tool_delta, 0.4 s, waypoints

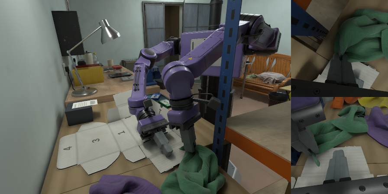R 49 314 387, 43 43 -79, -88 0 -48, 0. L 117 301 385, 16 97 -17, -71 0 -70, 4. Base. Camera 340, -2 33 94, 100 6 0

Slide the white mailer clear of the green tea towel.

R484495508501496500501 L508503477500501500499 B500500500
